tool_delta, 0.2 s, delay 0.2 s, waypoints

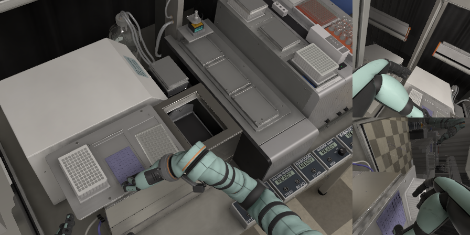R -54 913 430, -34 79 51, -84 -2 -54, 40, tips 13 3 98, 13 75 98, 5 37 62. L -88 584 186, 29 42 86, 96 -10 -28, 81, tips 13 10 103, 18 -89 104, 3 -89 105. Camera 1295, 4 83 56, 100 -5 0

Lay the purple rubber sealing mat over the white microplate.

R502502503500500499501t500500500i500501501m500500500 L500500500500500500500
